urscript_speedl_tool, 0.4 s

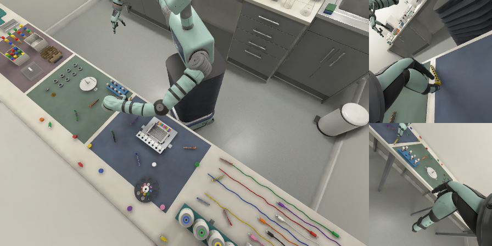R -482 820 1074, 0 100 0, -62 0 -79, 60, tips 13 -10 103, 13 89 103, 5 37 62. L -411 974 545, 0 100 0, -6 0 -100, 7, tips 13 -25 105, 13 -54 106, 5 -36 62. Base. Camera 1012, -2 92 38, 100 2 0

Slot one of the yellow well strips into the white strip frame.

speedl(in_tool([0.000, 0.000, 0.000, 0.00, 0.00, 0.00]), a=5) # right
rq_move(63) # right
set_thumb([0.000, 0.000, 0.000]) # right
set_index([0.000, 0.000, 0.000]) # right
set_middle([0.000, 0.000, 0.000]) # right
speedl(in_tool([0.000, -0.001, 0.027, 0.00, 0.00, 0.00]), a=5) # left
rq_move(231) # left
set_thumb([0.000, 0.000, 0.000]) # left
set_index([0.000, 0.000, 0.000]) # left
set_middle([0.000, 0.000, 0.000]) # left
set_base([0.000, 0.000, 0.000])
